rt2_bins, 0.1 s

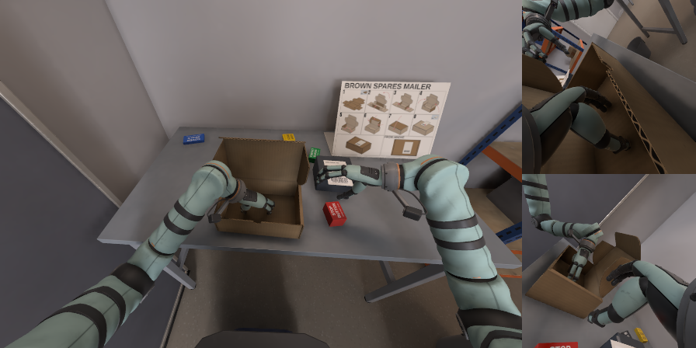R 478 -171 133, 15 50 -86, 33 79 52, 61, tips 13 3 104, 18 76 105, 3 77 105. L 476 27 15, 18 -1 -98, -6 100 -2, 61, tips 12 -2 104, 18 -76 105, 3 -76 105. Base. Head 2 35. Camera 179 2 490, 70 3 -72, 3 -100 -1

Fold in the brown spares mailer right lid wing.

0 118 117 130 128 128 128 65 128 128 128 128 128 128 128 128 128 128 128 128 128 128 128 108 128 128 128 128 128 128 128 128 128 128 128 128 128 128
